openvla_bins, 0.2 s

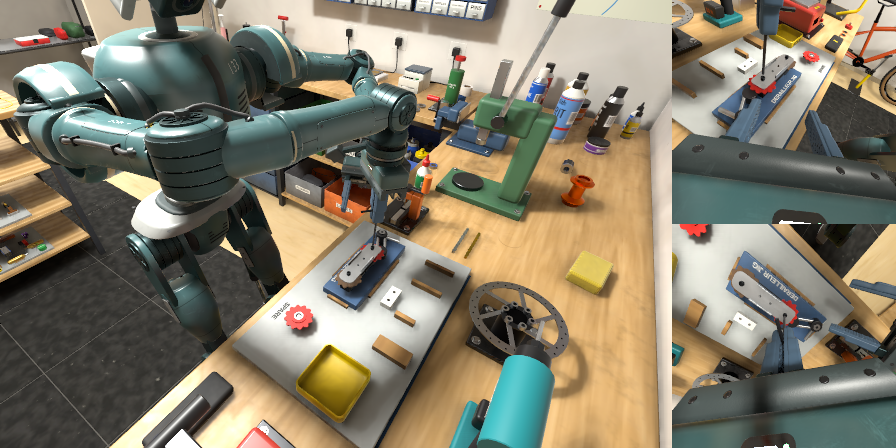R 79 -18 656, -3 77 63, -26 -62 74, 3. L 54 -35 768, -19 91 -38, -98 -15 13, 60. Base. Camera 557, 3 -77 -64

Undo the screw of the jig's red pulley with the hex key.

128 128 128 128 128 128 1 128 128 128 128 128 128 139 128 128 128
